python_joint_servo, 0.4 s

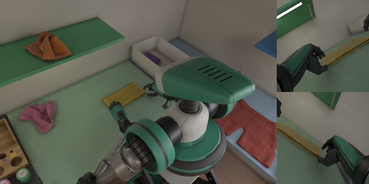R joints 17 77 -57 130 -58 -46 118, 460 -206 38, 68 16 -71, 70 15 70, 19, tips 15 23 124, 15 70 126, 7 44 74, -10 40 66, -21 39 59. L joints 27 48 -69 127 -49 -55 94, 452 37 40, 66 -26 -71, -71 11 -70, 32, tips 14 -24 124, 21 -70 125, 4 -71 125, -13 -71 121, -28 -73 109. Torso joints 212. Base. Camera -160 515 1015, 48 -50 -72, -65 -76 9
right.servo_j([0.303, 1.349, -0.992, 2.262, -1.016, -0.795, 2.058])
right.gripper.move(0.019)
right.move_thumb(0.015, 0.023, 0.124)
right.move_index(0.015, 0.070, 0.126)
right.move_middle(0.007, 0.044, 0.074)
right.move_ring(-0.010, 0.040, 0.066)
right.move_little(-0.021, 0.039, 0.059)
left.servo_j([0.474, 0.831, -1.198, 2.215, -0.860, -0.960, 1.647])
left.gripper.move(0.032)
left.move_thumb(0.014, -0.024, 0.124)
left.move_index(0.021, -0.070, 0.125)
left.move_middle(0.004, -0.071, 0.125)
left.move_ring(-0.013, -0.071, 0.121)
left.move_little(-0.028, -0.073, 0.109)
torso.move(0.212)
base.move(0.000, 0.000, 0.000)

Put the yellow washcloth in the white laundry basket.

right.servo_j([0.414, 1.397, -0.964, 2.344, -0.558, -0.720, 1.749])
right.gripper.move(0.021)
right.move_thumb(0.015, 0.021, 0.124)
right.move_index(0.015, 0.072, 0.126)
right.move_middle(0.006, 0.044, 0.074)
left.servo_j([0.540, 0.871, -1.176, 2.295, -0.596, -1.037, 1.503])
left.gripper.move(0.033)
left.move_thumb(0.015, -0.023, 0.124)
left.move_index(0.021, -0.071, 0.125)
